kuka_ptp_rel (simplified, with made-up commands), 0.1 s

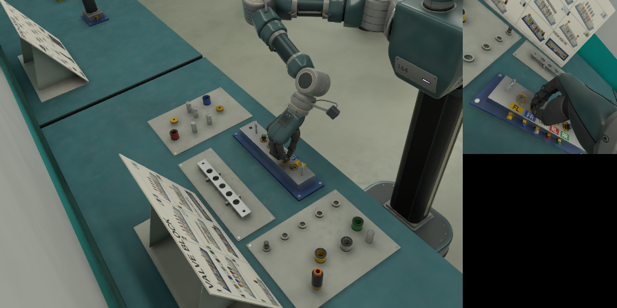R joints 95 49 -112 133 -138 75 -85, 454 -93 861, 0 0 -100, 100 0 0, 4, tips 15 34 124, 24 52 125, 7 55 126, -11 43 58, -22 41 52. Torso joints 631. Base. Camera 957 577 1733, -31 -63 -71, -84 54 -11

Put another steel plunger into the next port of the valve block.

PTP_REL {A1 0.09, A2 -0.04, A3 0.07, A4 -0.03, A5 0.15, A6 0.02, A7 -0.05}
GRIP(6.3)
SET_thumb({thumb_x 0.0, thumb_y -1.8, thumb_z 0.1})
SET_index({index_x 0.2, index_y 1.7, index_z 0.0})
SET_middle({middle_x 0.1, middle_y 1.7, middle_z 0.1})
